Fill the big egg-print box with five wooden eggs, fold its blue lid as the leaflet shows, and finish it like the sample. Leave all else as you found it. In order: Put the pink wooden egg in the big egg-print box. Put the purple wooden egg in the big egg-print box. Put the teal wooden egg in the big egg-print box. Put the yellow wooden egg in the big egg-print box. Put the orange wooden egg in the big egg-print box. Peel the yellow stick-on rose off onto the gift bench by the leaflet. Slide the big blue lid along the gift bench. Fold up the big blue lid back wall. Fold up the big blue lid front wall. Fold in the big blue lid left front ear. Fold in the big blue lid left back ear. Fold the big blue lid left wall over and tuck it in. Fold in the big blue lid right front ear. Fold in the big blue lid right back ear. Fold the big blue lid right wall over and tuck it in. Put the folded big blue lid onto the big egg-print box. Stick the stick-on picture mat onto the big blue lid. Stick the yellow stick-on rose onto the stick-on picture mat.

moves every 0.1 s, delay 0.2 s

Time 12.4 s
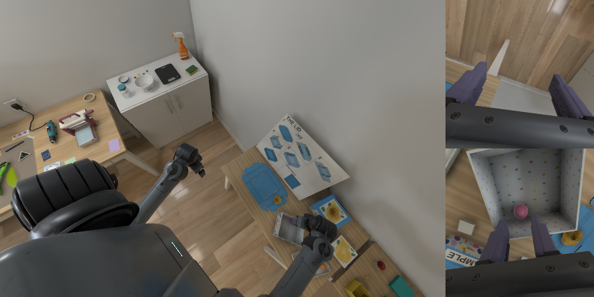C567 R598715237501600501406500534034e533651176 L466692304500600500429500570094e415645229

R522497467500484500503
R523501466500483500500
R524501466500483500500
R524501466500484500500
R523502466499484500500
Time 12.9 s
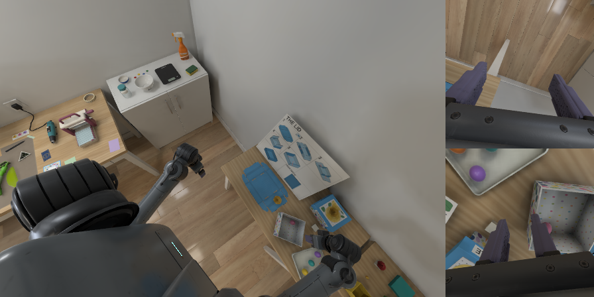C567 R610711220500600501400500505034e533651176 L466692304500600500429500570094e416645229

R522508467499484500500
R520515471500486499500
R512521482500491499500
R504522493
R500514499500499500500
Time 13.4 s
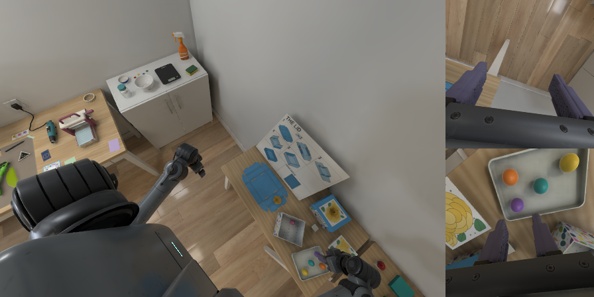C567 R622717202500600500403500476037e543650170 L466692304500600500429500570094e415645229

R500504500
hold
hold
R500509500
R500519500
R499523499
